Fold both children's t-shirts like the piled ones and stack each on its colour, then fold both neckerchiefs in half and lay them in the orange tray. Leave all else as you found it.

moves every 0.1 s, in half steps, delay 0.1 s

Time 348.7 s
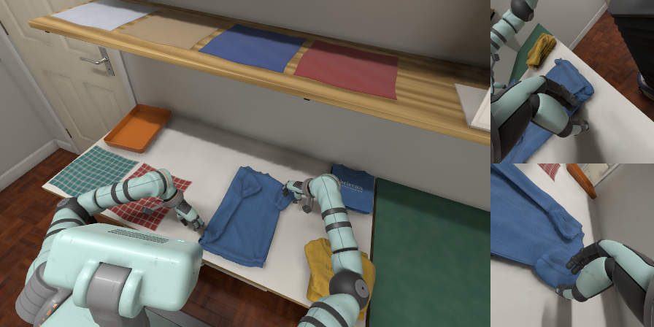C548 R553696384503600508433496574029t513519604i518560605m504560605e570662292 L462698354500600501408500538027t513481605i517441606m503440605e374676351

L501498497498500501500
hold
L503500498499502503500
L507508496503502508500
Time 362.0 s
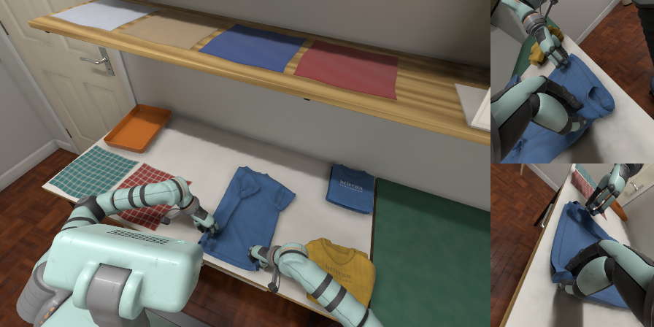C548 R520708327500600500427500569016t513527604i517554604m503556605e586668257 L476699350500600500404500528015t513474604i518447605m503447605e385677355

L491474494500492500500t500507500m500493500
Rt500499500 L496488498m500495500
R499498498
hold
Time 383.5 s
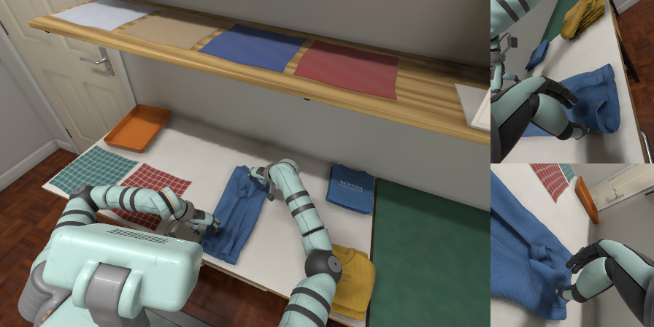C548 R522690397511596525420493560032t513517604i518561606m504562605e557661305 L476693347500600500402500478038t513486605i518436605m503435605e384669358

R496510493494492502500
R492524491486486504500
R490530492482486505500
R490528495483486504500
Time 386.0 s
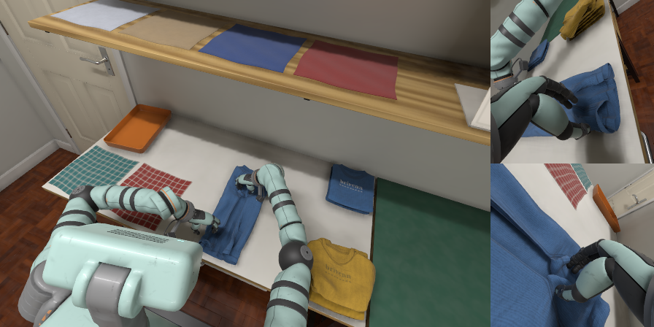C548 R510706400505599513414498550032t513517604i518561606m504562605e541664312 L476693347500600500402500479038t513486605i518436605m503435605e384669358

hold
R501496494
hold
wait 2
R499486496t500498500i500503499m500502500 L501498497500496500500m500501500
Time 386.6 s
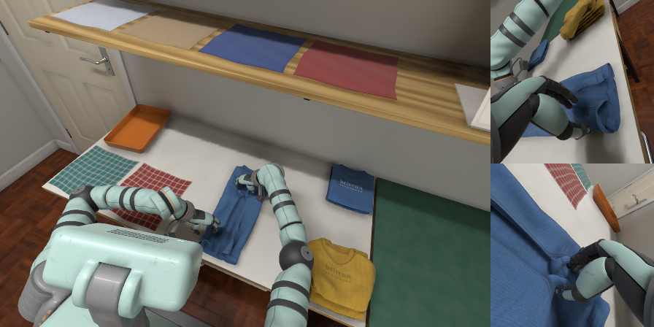C548 R510706399505599513414498550032t513517604i518561606m504562605e541665312 L476693347500600500402500478038t513486605i518436605m503435605e384669358

R501476494i500503499 L501498497500494500500
R501474494t500498500i500502500 L501496497500492500500
R501474494 L501496497500492500500t500499500
R500474493 L501496497500492500500
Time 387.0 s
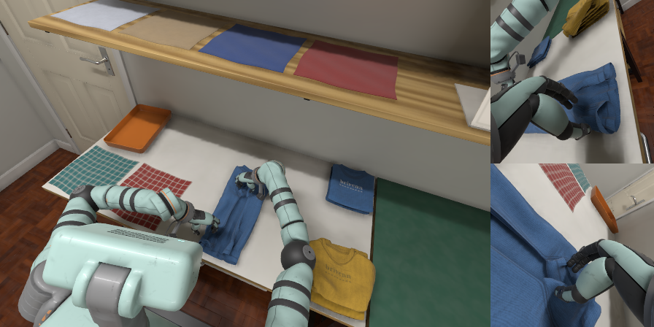C548 R510702399505599513414498550036t513515604i518564605m504563605e542663312 L476693347500600500404500474038t513486604i518436605m503436605e385668358

R501474487498502501500 L501498497500492500500
R502474463497514502500 L501498497500490500500
R502476437495526503500 L501498497500486500500
R502478422493530507500 L502498496500484500500e508506502
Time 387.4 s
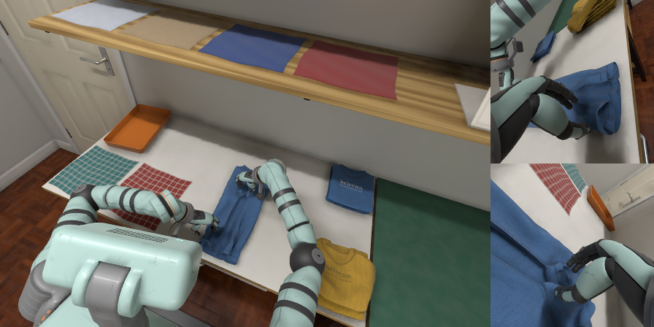C548 R510697394506599511418498557036t513515604i518564605m504564605e548662310 L476693347500600500406500466037t513485605i518436605m503436605e385668358

R501478418493530507500e570492454 L502498496500484500500
R501478418492530505500e561484455 L501498497501484502500
R500478419490530507500 L501496497503484501500
R501478421490530507500 L499498496502486499500
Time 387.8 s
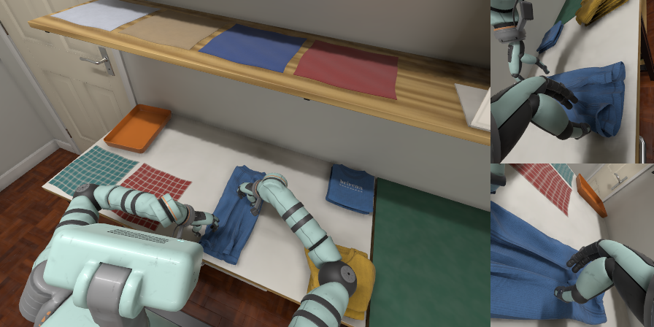C548 R511693376503600505433498575036t513515604i518564605m504564605e564661299 L477694347500600500411500455037t513485605i518436605m503436605e387668359

R500480423492530505500 L499498496500486500500
R492492433493528504500 L501500497500486500500
R484502443497528502500 L501500497500488500500
R482506447498528501500 L501500497500490500500
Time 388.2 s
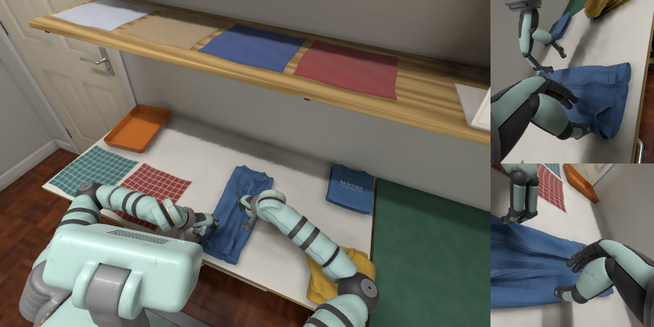C548 R509691359500600500455500589036t513515604i518564605m504564605e574657289 L477694346500600500417500445037t513485605i518436605m503436605e389667360

R483508449500526500500 L501500497500490500500
R482508450500526500500 L501500497500490500500
R481508448498528501500 L499500496500490500500
R482506447498528501500 L499502496500488500500
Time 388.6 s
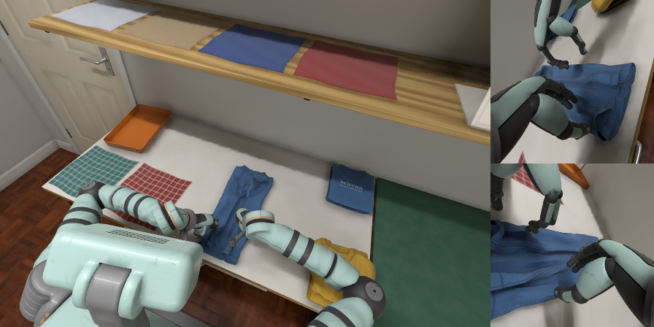C548 R505693348500600501474499597036t513515604i518564605m504564605e576656288 L477695346500600500421500438037t513485605i518436605m503436605e391666360

R482506447500528500500 L502502496500488500500
R482508450500528500500 L501500497500490500500
R484506453498526501500 L499500496500490500500
R490502471497516499500
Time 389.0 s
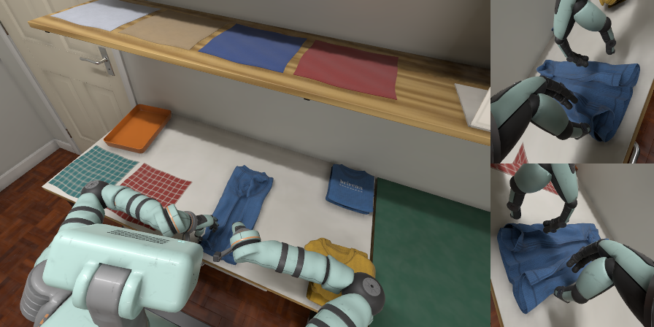C548 R502695337500600501495499600036t513515604i518564605m504564605e574654290 L477696346500600500427500432037t513485605i518436605m503436605e393666361

R495498489
hold
hold
R499498498
hold
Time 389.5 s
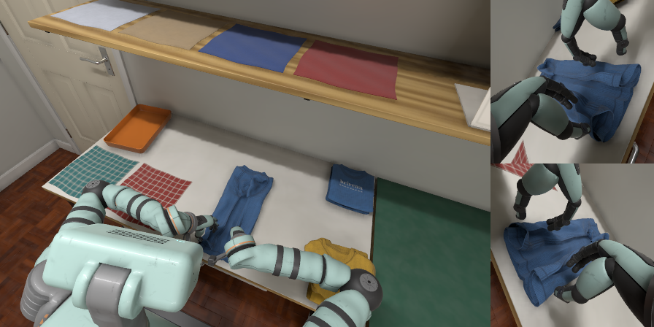C548 R501696336500600500497500600036t513515604i518564605m504564605e574654291 L477696346500600500427500431037t513485605i518436605m503436605e394666361

R497498499 L499498498
R498498501 L497498499
hold
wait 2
R497512492503504501500 L499512491502496499500
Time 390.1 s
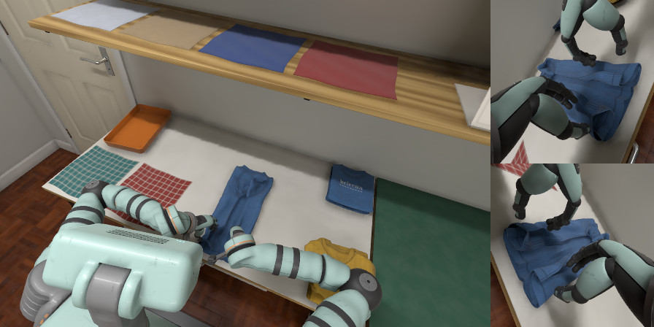C548 R501696336500600500497500600036t513515604i518564605m504564605e573654291 L477696346500600500427500431037t513485605i518436605m503436605e393666361

R496528486506506501500 L498526487503494498500
R495532484504506499500 L498532487503494498500
R497530485504506499500 L498530487503494498500
R496520491 L499520491
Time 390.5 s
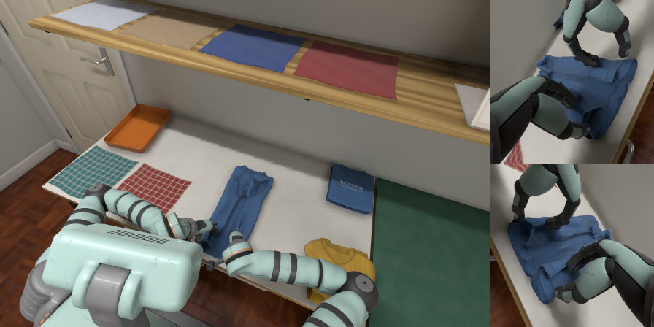C548 R501701334500600502501498600036t513515604i518564605m504564605e573658291 L477701344501600502430502429037t513485605i518436605m503436605e394670360

R498512494 L499512496
R499508498 L498510497
R500508500 L499508498
R499508498 L501506497
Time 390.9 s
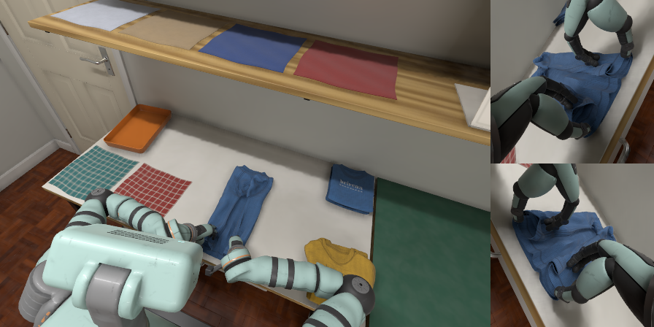C548 R500705333500600504502496600036t513515604i518564605m504564605e572662290 L477705343502600503431503428037t513485605i518436605m503436605e394673358

R501508497 L501508497
R501508497 L499508498
R499508498 L499508498
hold
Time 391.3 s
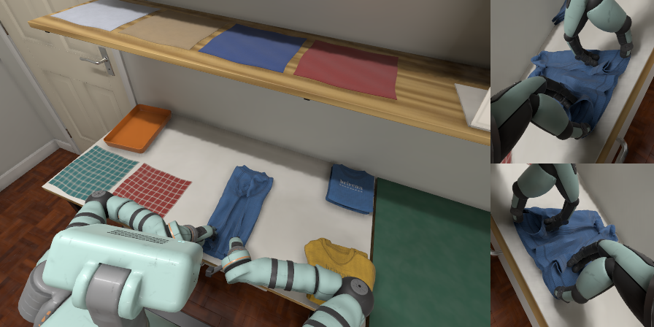C548 R500708333500600504502496600036t513515604i518564605m504564605e572664289 L477708343502600503431503428036t513485604i518436605m503436605e393676357

R499502498 Lm500499500
Lt500501500
Rm500501500
Rt500503500i500498500m500498500 Lt500498500i499502500m500502500
R500502500t500505500i500495500m500496500 L500502500t500495500i500504500m500505500
R501502502 L501502502
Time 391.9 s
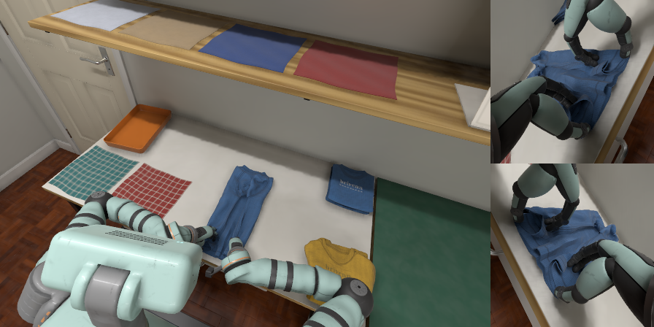C548 R500708333500600504502496600035t513516604i518563605m504563605e572664289 L477708343502600503431503428035t513484604i518436605m503437605e393676357

R501502502t500504500i500495500m500496500 L502500503i500504500m500504500
R501502502t500503500i500495500m500496500 L502502503t500496500i500504500m500504500
R502502503t500503500i500495500m500496500 L502502503t500496500i500504500m500504500
R502502503t500503500i500495500m500496500 L501500504t500496500i500504500m500504500
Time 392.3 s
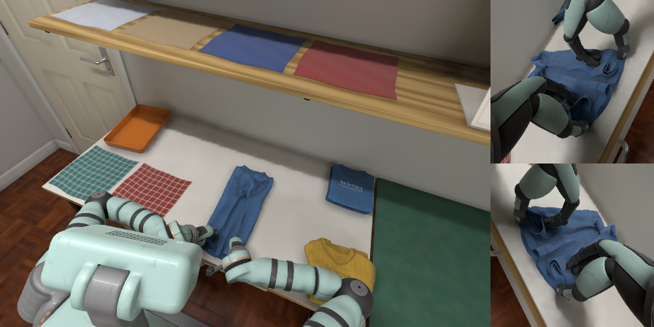C548 R501708334500600504502496600027t513520604i518559605m504559605e572664289 L477708344502600503431503428027t513481604i518440605m503442605e393676357

R502502503t500503500i500495500m500496500 L501502504t500496500i500504500m500504500
Rt500503500i500495500m500496500 L502502503t500496500i500504500m500504500
R501502502t500504500i499495500m500496500 Lt500496500i500503501m500504501
R501502504i499494500m500496500 L501502502t500496500i500504501m500504501
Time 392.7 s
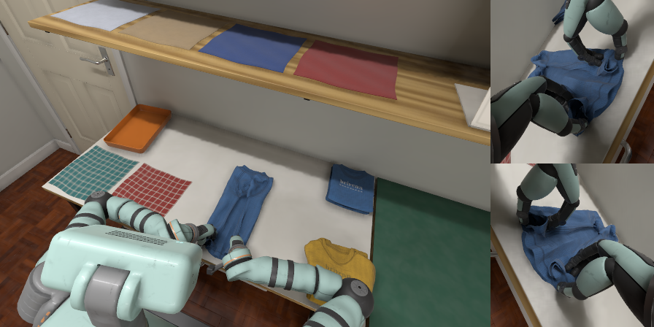C548 R501708335500600504502496600019t513523604i518554605m504554605e573664289 L478708345502600503431503428019t513477605i518445605m503446605e393675357

R501504504t500504500i500494500m500496500 L502502503t500495500i500505500m500505500
R501504502t500504500i500494500m500496500 L501502504t500495500i500507500m500505500
R503502501t500505500i500494500m500496500 L501502504t500494500i500506500m500505500
R501504502t500505500i500498499m500496500 L502502503500498500500t500494500i500506500m500505500
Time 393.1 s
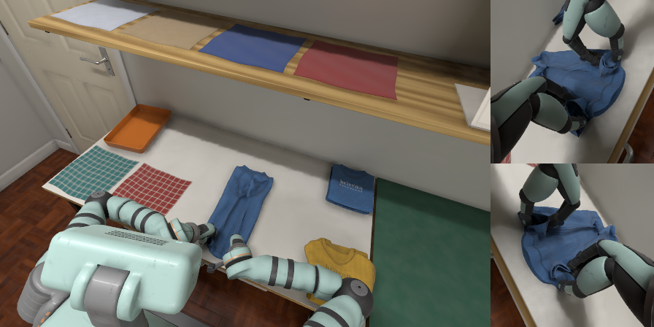C548 R501708336500600504502496600011t513526605i518548606m504549605e572664289 L478708346502600503431503428010t513474605i518450606m503451605e393675357

R501504502t500506500m500495500 Lt500493500i499507499m500506500
Rm500495500 Lt500492499i499507498m500506499
Rt499502499m500494500 Lt500497499i500507498m500506500
Rm500493499 Lt501487496i499507497m500504498
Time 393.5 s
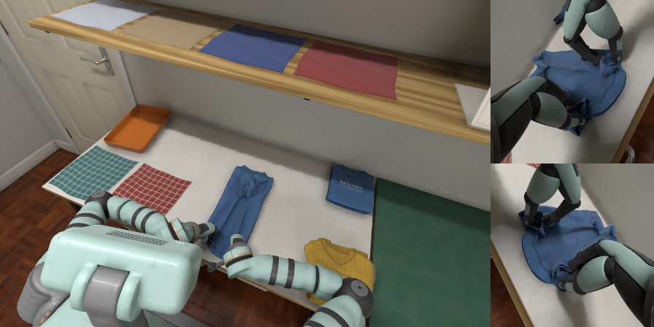C548 R501708336500600504502496600006t513528606i518547605m504546606e573664289 L479708346502600503431504427003t513472606i518456606m503456606e394675358

Rt500513496i499495498m500496497 Lt503471488i498517492m501508495
Rt502528489i499486494m500493495 Lt505459477i497524486m501512492
Rt505540478i498479488m501488492 Lt506457473i497527483m501514491
Rt505541475i498477487m501486492
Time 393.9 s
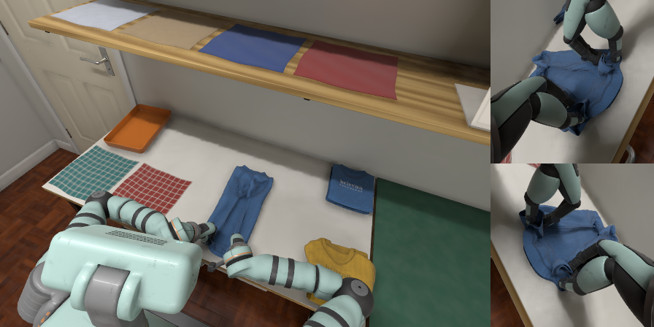C548 R501708337500600504502496600003t514529605i518545604m503544605e573664289 L479708346502600503431504427000t513469605i518457606m504457606e394675358

Ri497478487
Lt506459474
hold
R501496502m500485491 L498496501
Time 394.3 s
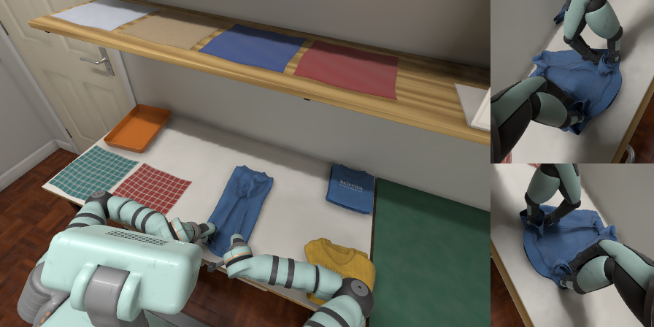C548 R501708336500600504502496600002t514530605i517544604m504544606e573664289 L479708346502600503431504427000t513468605i518457606m504457606e394675358

R503484505497500499500 L498484504498500501500
R504474507 L500474507497500502500
R503468505497500499500i498477487 L500468507
R502466503 L499466503498500501500
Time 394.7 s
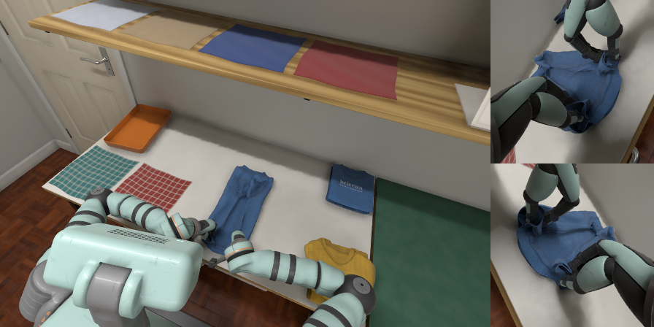C548 R502704338500600501502499600002t513530605i517544604m504544606e573660290 L479703348501600501431502427000t513467605i518457606m504458605e394671359

R503466505497500499500 L499466503498500501500
R505466511t505541475 L502466511499500503500
R509462521 L507464522
R510460527 L509460528
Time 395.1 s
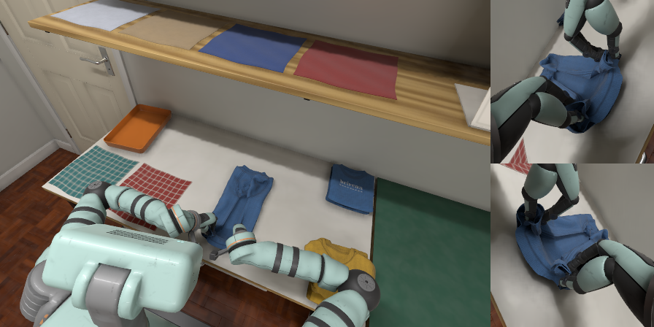C548 R503697340500600500502500600002t514530605i518544604m504544606e573655291 L479697350500600500431500427000t513467605i518457606m504458605e394667361

R511460528 L510458529
R509458528 L511458528
R509458528 L510460527
R511462531 L511462531
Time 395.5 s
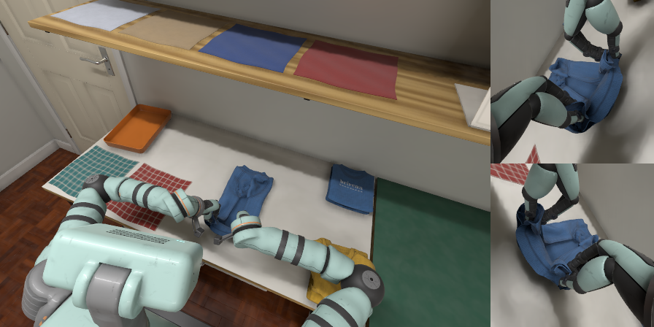C548 R506687348500600500502500600002t514530605i518544604m504544606e573648292 L482687358500600500431500427000t513467605i518457606m504458605e396659362

R514468536 L512468537
R515472541 L514474539e511502502
R515474541 L515474541
R515474541 L515474541
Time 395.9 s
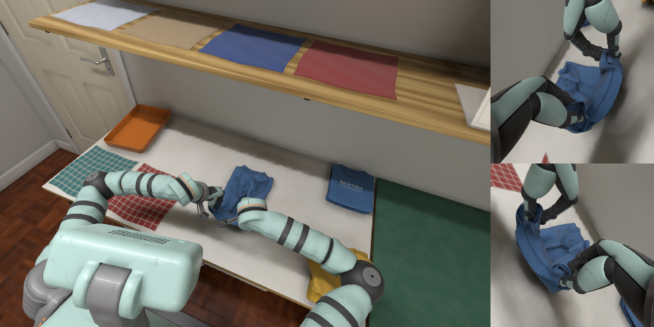C548 R509682356500600500502500600002t514530605i518544604m504544606e572646293 L484682366499600500431500427000t513467605i518457606m504458605e397657363

R515472541 L516472540
R515478541 L515478541
R517486544 L517486544
R518492546 L518492546
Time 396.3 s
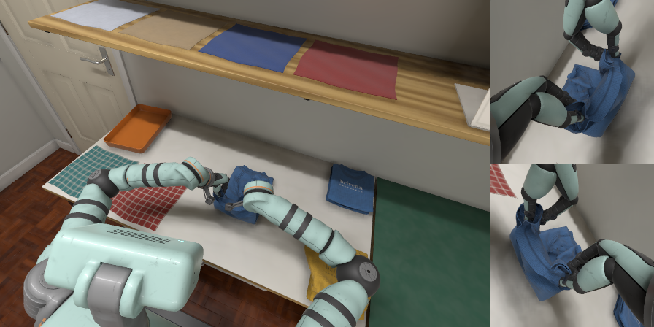C548 R513677366500600500502500600002t514530605i518544604m504544606e570645295 L488677376499600500431500427000t513467605i518457606m504458605e400656364

R518494546 L515494545
R517494544 L515494545
R516494542 L517492544
R516498542 L516496542
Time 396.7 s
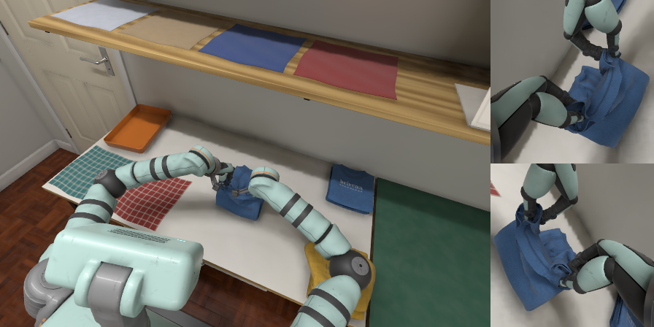C548 R517677377500600500502500600002t514530605i518544604m504544606e567646299 L492677386499600500431499427000t513467605i518457606m504458605e405656364

R515506541 L515506541
R516512540 L515512541
R515514538 L515514538
R515514538 L515512538
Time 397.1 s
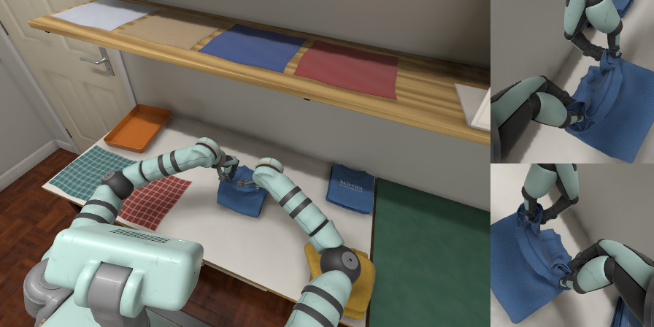C548 R520679386500600500502500600002t514530605i518544604m504544606e563648302 L496679396499600500431499427000t513467605i518457606m504458605e410657364

R514512539 L514512539
R513514535 L513516535
R512520530 L512520530
R510524527 L510522527
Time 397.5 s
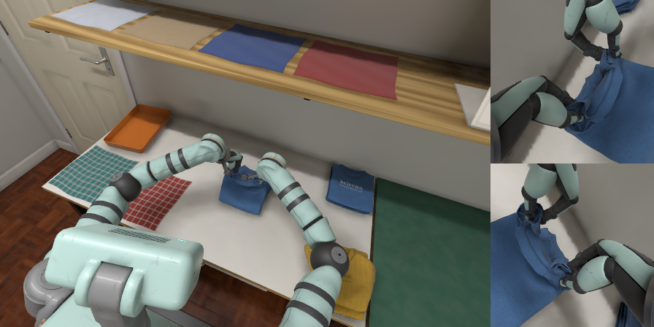C548 R524683395500600500502500600002t514530605i518544604m504544606e558650306 L499683405499600500431500427000t513467605i518457606m504458605e415658363

R509522525 L510522527
R510522527 L510524527
R510524527 L509524525
R510524522 L509524521
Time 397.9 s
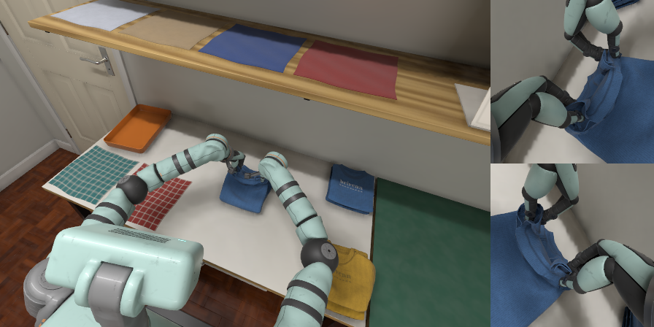C548 R526690403500600500502500600002t514530605i518544604m504544606e551653310 L502690412499600500431500427000t513467605i518457606m504458605e421660362

R507522514 L506522517
R505522511 L506522513
R505524511 L505522511
R504518507 L503516508
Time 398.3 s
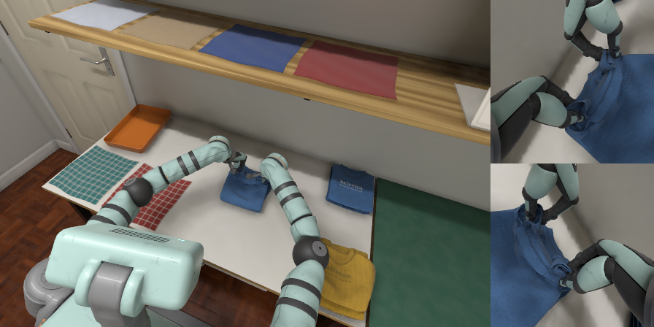C548 R528695406500600500502500600002t514530605i518544604m504544606e548655311 L503695416499600500431500427000t513467605i518457606m504459605e424661361

hold
L499498496
hold
hold
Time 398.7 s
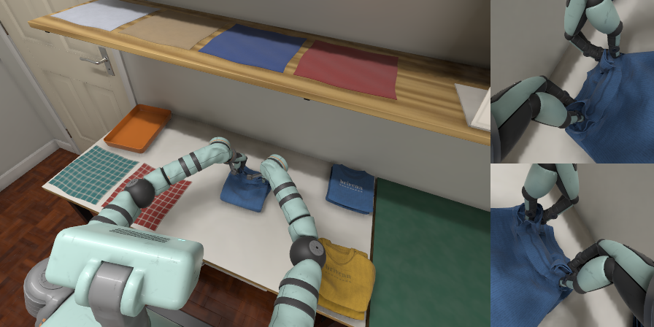C548 R528697407500600500502500600002t514530605i518544604m504544606e547656312 L504697417500600500431500427000t513467605i518457606m504459605e426662360

hold
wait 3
R501502497 L499502498
R503508501 L499510503
R502512503 L499512503
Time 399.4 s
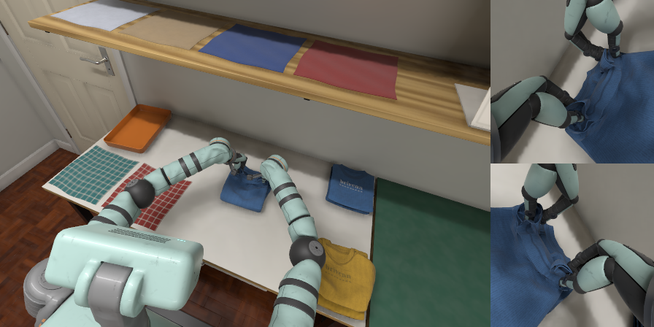C548 R528698407500600500502500600002t514530605i518544604m504544606e547656312 L504698417500600500431500427000t513467605i518457606m504458605e426662360

R502512503 L501512502
R501512502 L500512500
R501512502 L498510501
R501510502 L499510503
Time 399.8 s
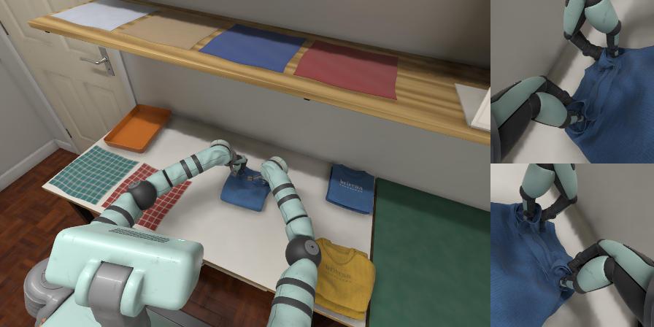C548 R529701409500600500502500600002t514530605i518544604m504544606e544658312 L504701418500600500431500427000t513467605i518457606m504458605e427664359

R503510501 L501510502
R502506499 L499506498
hold
hold
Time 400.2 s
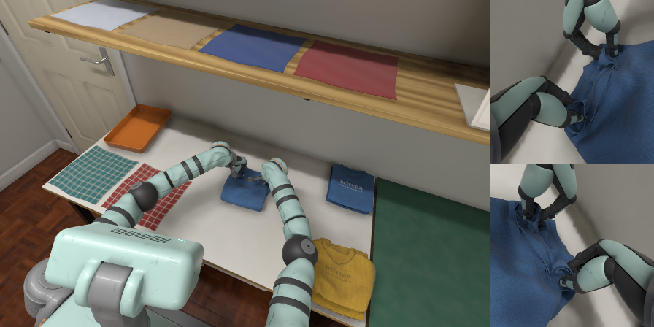C548 R529703410500600500502500600002t514530605i518544604m504544606e542659313 L504704419500600500431500427000t513467605i518457606m504458605e428664359

hold
R498496494t504538478i498480488m501487492 L498496497t505463477i497525485m500510493
R499496491t502520491i499493496m500499497 L496496493t502481491i499509495m500498498
R498498489t500495499i500512500m500514499 L495496492t500507499i500488500m499484501
R498498489t499484500i500519501m501515500 L495496492t500518500i499481501m499480501
